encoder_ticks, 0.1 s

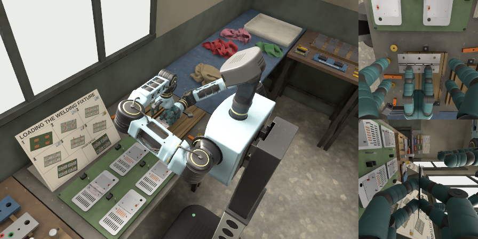R joints 55 60 -92 101 1 50 53, 402 -68 165, 0 100 0, 0 0 100, 0, tips 19 -4 130, 19 7 130, -19 6 131, -19 -5 130. L joints 102 8 -98 94 -79 83 85, 401 -51 210, 0 1 -100, 100 0 0, 86, tips 19 51 131, 19 -51 131, -19 -50 131, -19 51 131. Torso joints 765. Base. Camera -126 741 1139, 35 -62 -70, -81 -57 10
2670,2736,1007,3192,2056,2616,2646,0,19,-4,130,19,7,130,-19,6,131,-19,-5,130,3209,2140,928,3118,1153,2991,3010,86,19,51,131,19,-51,131,-19,-50,131,-19,51,131,765,0,0,2048

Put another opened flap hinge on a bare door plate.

2670,2735,1007,3194,2056,2613,2646,0,19,10,123,19,-14,118,-19,-18,117,-19,17,116,3209,2144,927,3122,1152,2990,3010,86,19,51,131,19,-50,131,-19,-50,131,-19,51,131,765,0,0,2048
